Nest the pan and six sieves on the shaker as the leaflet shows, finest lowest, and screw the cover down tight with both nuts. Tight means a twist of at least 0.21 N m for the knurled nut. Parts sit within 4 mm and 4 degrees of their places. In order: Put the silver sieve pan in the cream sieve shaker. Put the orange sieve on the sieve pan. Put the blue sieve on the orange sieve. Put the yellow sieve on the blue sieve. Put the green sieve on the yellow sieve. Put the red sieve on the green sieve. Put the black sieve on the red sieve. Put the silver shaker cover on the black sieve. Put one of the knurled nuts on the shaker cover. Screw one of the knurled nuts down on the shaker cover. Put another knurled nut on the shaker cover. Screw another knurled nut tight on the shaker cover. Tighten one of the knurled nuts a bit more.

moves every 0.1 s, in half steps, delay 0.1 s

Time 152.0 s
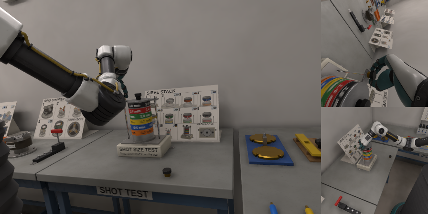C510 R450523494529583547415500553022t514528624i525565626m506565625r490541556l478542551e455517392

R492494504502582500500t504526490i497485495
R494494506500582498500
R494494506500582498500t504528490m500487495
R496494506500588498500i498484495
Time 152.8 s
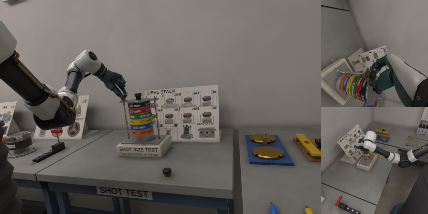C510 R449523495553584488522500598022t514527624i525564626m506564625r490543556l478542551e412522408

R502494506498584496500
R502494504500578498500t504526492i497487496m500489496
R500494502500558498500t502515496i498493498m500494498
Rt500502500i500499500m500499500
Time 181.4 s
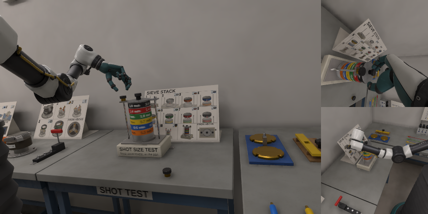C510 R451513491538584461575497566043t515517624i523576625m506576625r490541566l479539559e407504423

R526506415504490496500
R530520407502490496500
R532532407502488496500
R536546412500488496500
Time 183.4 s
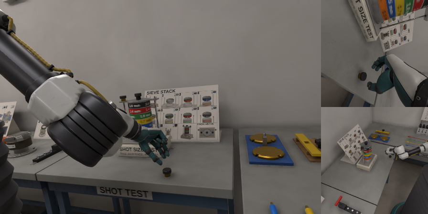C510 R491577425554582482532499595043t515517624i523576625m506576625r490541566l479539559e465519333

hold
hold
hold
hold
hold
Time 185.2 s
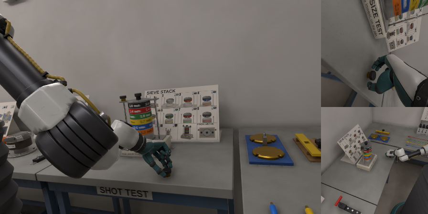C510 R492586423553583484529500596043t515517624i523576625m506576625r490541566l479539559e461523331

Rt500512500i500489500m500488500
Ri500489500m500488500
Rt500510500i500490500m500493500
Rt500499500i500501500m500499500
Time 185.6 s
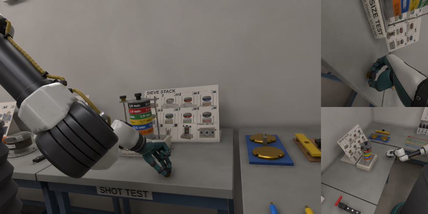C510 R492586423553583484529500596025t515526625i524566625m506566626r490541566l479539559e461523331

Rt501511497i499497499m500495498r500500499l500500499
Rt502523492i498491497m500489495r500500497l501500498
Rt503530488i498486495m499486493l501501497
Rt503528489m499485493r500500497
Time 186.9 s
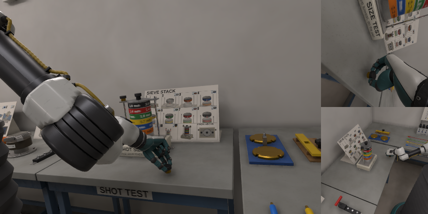C510 R493582425554583486526500597022t516528624i523565625m505565625r491541558l479541552e465519331

R531438574500470500500
R534436582500470500500
R536436584500472500500
R536436582500472500500
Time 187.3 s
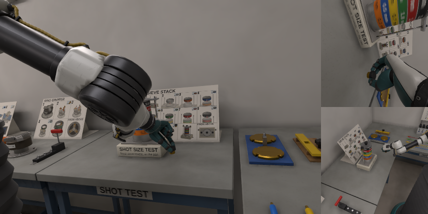C510 R499570439556583497506500600022t516528624i523565625m505565625r490542556l478541551e478505340

R536434580500470500500t501529489r500501500
R534432578500468500500
R531434568502470500500
R525438559502472500500
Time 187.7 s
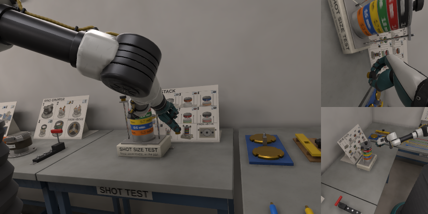C510 R507557456555583508485501599022t515528624i523565625m505565625r490543556l478541551e483496351

R522442549502474500500
R514446543500474500500
R510446537500474498500
R502448534500474500500
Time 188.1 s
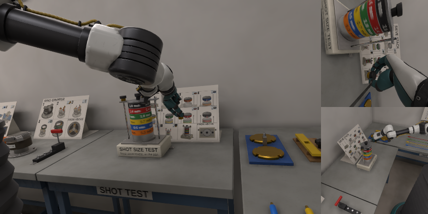C510 R512545468552583519466500594022t515528624i523565625m505565625r490543556l478541551e485492358

R499448530500472500500
R493448528500468500500
R487448523500466500500
R479450521500464500500
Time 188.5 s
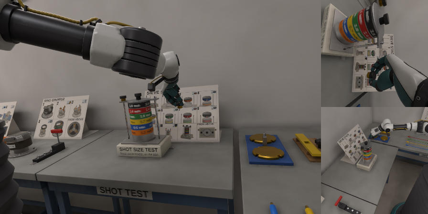C510 R513535475547583529447500585022t515528624i523565625m505565625r490543556l478541551e485489364

R473452517500462500500
R471456513500462500500
R469460511500462500500
R468464508500462500500
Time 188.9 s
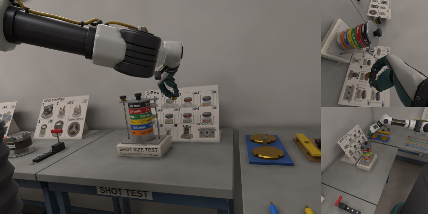C510 R508526480538583541427500568022t515528624i523565625m505565625r490543556l478541551e484488369

R468466504500462500500
R468468502500462500500
R466474500500462500500
R468478498500464500500
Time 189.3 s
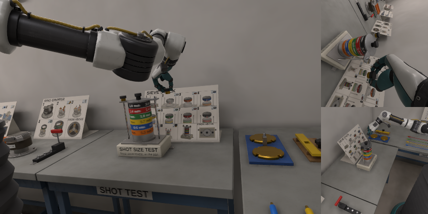C510 R501519482525583550411500546022t515528624i523565625m505565625r490543556l478541551e481490376

R470482497500464500500
R470486497500462500500
R470492497500462500500
R472498497500464500500
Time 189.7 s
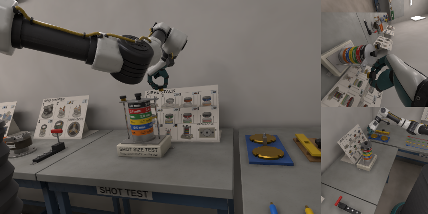C510 R495516482511583555402500520022t515528624i523565625m505565625r490543556l478541551e478491385

R476504497500466500500
R480508495498470500500
R484510495498476500500
R486508493500484500500
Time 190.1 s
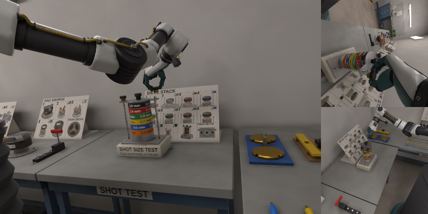C510 R490517482497583556400499495022t515528624i523565625m505565625r490543556l478541551e472490394

R492504494500492498500
hold
R496494496500500500500
hold
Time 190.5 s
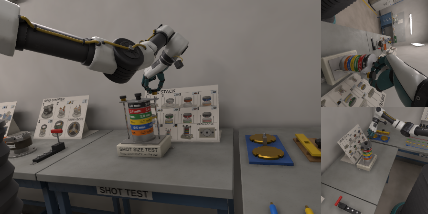C510 R488519482493583555401500487022t515528624i523565625m505565625r490543556l478541551e471490397

R496496496
R496500496496500500500
R494502494492500500500
R494506494
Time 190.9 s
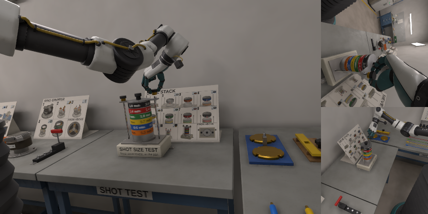C510 R488520481492584554401499487022t515528624i523565625m505565625r490543556l478541551e470490398

R496508494
R498510496
R496510496
R496510496
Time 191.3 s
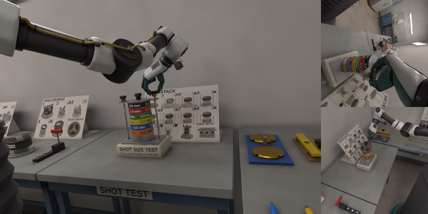C510 R488521481492585553401499487022t513528624i523565625m505565625r490543556l478541551e470490399

hold
hold
R498504498t506529489m501484493
R498498498
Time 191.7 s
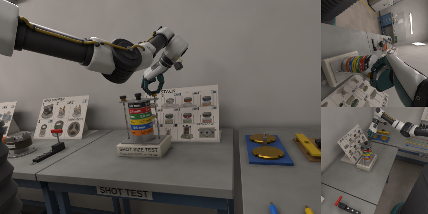C510 R488521481492584553401499487022t512528624i523564625m505566625r490543556l478541551e470490398

R498498494498500500500
R498500492
R496500492
R494500494
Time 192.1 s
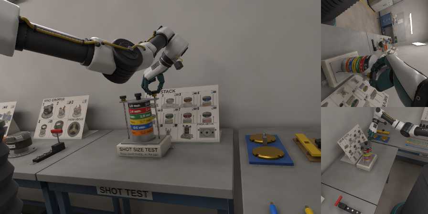C510 R488521481492585553401499487022t513528624i523564625m507566625r490543556l478541551e470490398

R492500498t506529489
R492496502
R492494502
R494496502
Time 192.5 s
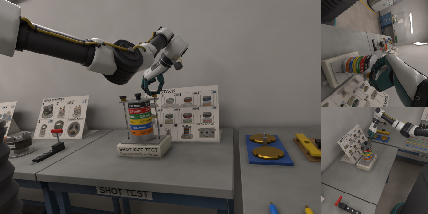C510 R487522481492585552401499487022t515528624i523564625m507565625r490543556l478541551e470491398

R496496502
R498496502
R500496500
R502496500
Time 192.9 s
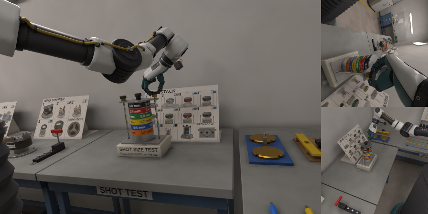C510 R488522481492585552401499487022t517527624i524565625m507565625r490543556l478541551e469490399

R502496498
R500496496
R500498492
R498498492
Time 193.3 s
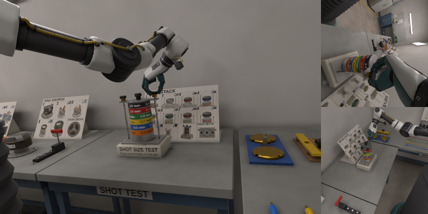C510 R488522481492585552401499487022t517528624i524565625m507565625r490543556l478541551e469489400

R496496492
R494496494
R494496496
R494498500t501530489m498485494
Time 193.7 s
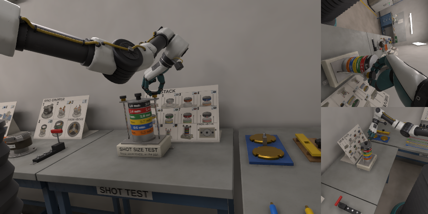C510 R488522481492585552401499487022t517528624i523565625m507565625r490543556l478541551e470490398

R496502500
R496504498
hold
hold
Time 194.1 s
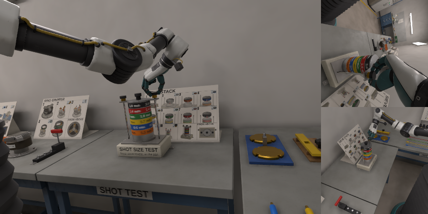C510 R488523481492585552401499487022t516528624i523565625m505565626r490543556l478541551e469490399

R496500498500520500500
R494500496500540500500
R492500494500554500500
R490500496500562500500
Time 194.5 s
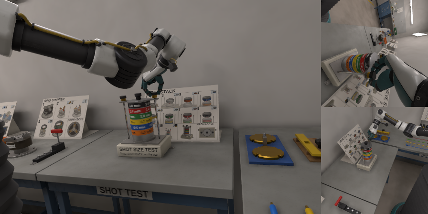C510 R488523481502585553400500505022t515528624i523565625m505565626r490543556l478541551e473493391

R488500497500570500500
R488500499500572500500
R488500501502570500500
R488500501502566500500
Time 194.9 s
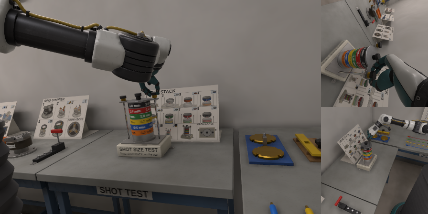C510 R487523481527585545414500552022t514528624i523565625m505565626r490543556l478541551e483490372

R488500503502566500500
R488500505500568502500
R490498506500574500500
R492498508500578500500
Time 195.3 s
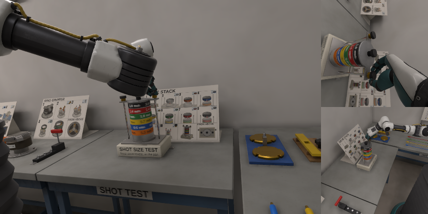C510 R486523481544585528448499585022t514528624i523565625m505565626r490543556l478541551e480498370

R494498508500578498500
R496498508500584498500
R498498510500586498500
R498498510500590498500
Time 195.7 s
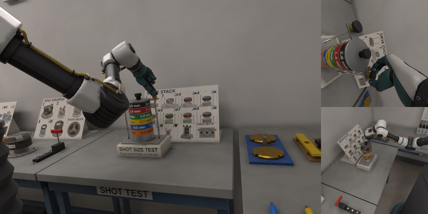C510 R486523482552585500503499600022t514528624i523565625m505565626r490543556l478541551e458518387

R500498508498590498500
R502498508498592498500
R502498508498588498500
R502498506500578498500
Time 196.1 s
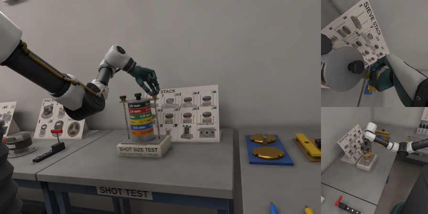C510 R486523483541585468562499578022t514528624i523564625m505565626r490543556l478541551e436516407

R502496502498554498500t502515496i499493498m500492497
R500496496494522496500t501500500i501500500m500499500
R498496494494490496500t500498500i500502500m500502500
R494496492496458498500t500496500i500504500m500504500
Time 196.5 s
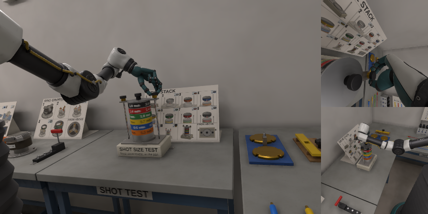C510 R487523483531583455583500556024t514526624i524565625m505566626r490543556l478541551e430506418

R493496488498434500500t500492500i499509500m500509500r500499502l500499501
R495496488500420500500t500492500i500508500m501508500r500498504l501498505
R497496488502414500500t501496500i500505500m501504499r500499503l500499504
R496496490502412500500r500499506l500499503
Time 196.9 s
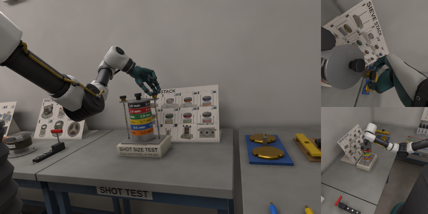C510 R487523482550583474547500588041t514518624i523574625m506575626r490541559l479540554e436517407

R496496490500414500500l500499504
R498496490500412500500t500501500r500499505l501499504
R498496490500418502500r500500502l501500503
R498496490500422504500r500500502
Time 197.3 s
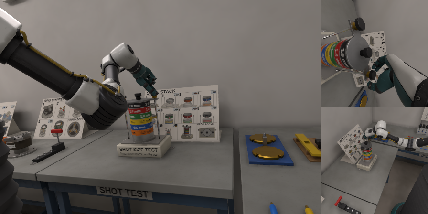C510 R487523482557582508486500599041t515519624i523575625m506574625r490540565l479539558e457519387

R498496492500422504500
R500494492500428504500
R502494494502434504500
R504494496502436502500
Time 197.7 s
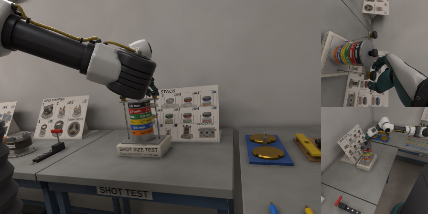C510 R486523481544583534437501578040t515519624i523575625m506574625r490540566l479539559e479499370

R508494496500436502500
R510492496500436502500
R508494498500434502500
R506494498500430502500
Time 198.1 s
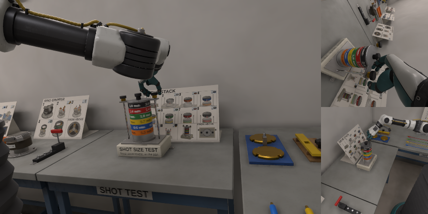C510 R487523481524583551409501541040t515519624i523575625m506574625r490540566l479539559e484489370

R504496498500432502500t500512500i500489500m500489500
R504496500500438502500
R502498500500448500500t500505500i500495500m500495500
R498498498498466500500t501506498i500497499m500498499r500500499
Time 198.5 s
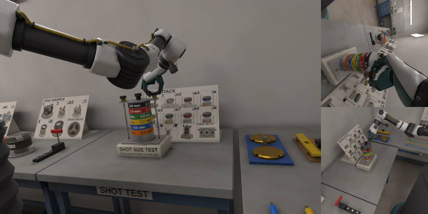C510 R488522481497582557400499496025t515527625i524568626m506567626r490540566l479539559e475493388

R496498496498488498500t501518494i499491497m500493497r500500497l500500498
R496498496498518498500t502530489i498486496m499488495
R494496494498542498500t502529489i498487496r500500497l501500497
R492496494498556500500t502530489i498485496m500487495r500500497
